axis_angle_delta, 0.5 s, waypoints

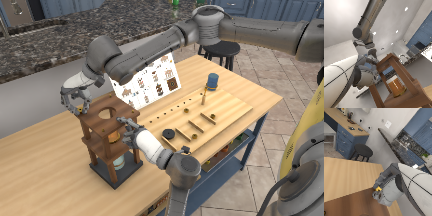R 730 130 320, -1 0 -100, 82 57 -1, 9, tips 17 38 133, 24 59 133, 6 68 134, -11 44 64. L 570 91 251, 87 6 -49, -49 -4 -87, 0, tips 27 -85 102, 31 -119 131, 5 -44 70, -11 -40 63. Base. Camera 186 463 836, 42 -64 -65, -83 -56 2

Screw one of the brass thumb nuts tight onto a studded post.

right position: 0.2 0.0 0.0; rotation: 0.00 -0.01 -1.00 61.0; gripper: 0.0; thumb: 0.0 0.4 -0.1; index: 0.0 -0.3 -0.1; middle: 0.1 -0.2 -0.1; ring: 0.0 0.0 -0.1
left position: -0.1 0.1 -0.6; rotation: 0.38 0.90 0.23 1.0; thumb: 0.0 -0.1 0.0; index: -0.2 2.0 0.5; middle: 0.0 0.0 -0.1; ring: 0.0 0.0 0.0
base: 0.0 0.0 0.0
